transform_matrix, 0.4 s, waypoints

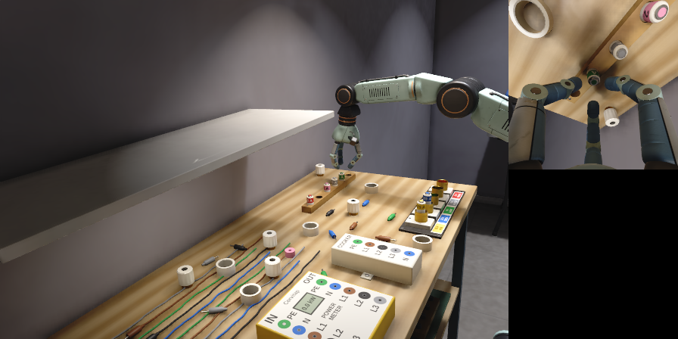R 667 -105 85, 12 -2 -99, 98 16 12, 35, tips 0 -26 146, 22 13 146, -22 13 147. Base. Camera 114 1143 514, 58 -76 -30, -81 -58 -9
matrix: -0.158 0.980 0.123 0.667 0.987 0.161 -0.015 -0.105 -0.035 0.119 -0.992 0.085; gripper: 0.035; thumb: 0.000 -0.026 0.146; index: 0.022 0.013 0.146; middle: -0.022 0.013 0.147
base: 0.000 0.000 0.000

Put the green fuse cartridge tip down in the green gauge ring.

matrix: -0.158 0.976 0.149 0.673 0.986 0.163 -0.028 -0.105 -0.052 0.142 -0.988 0.049; gripper: 0.036; middle: -0.022 0.012 0.147
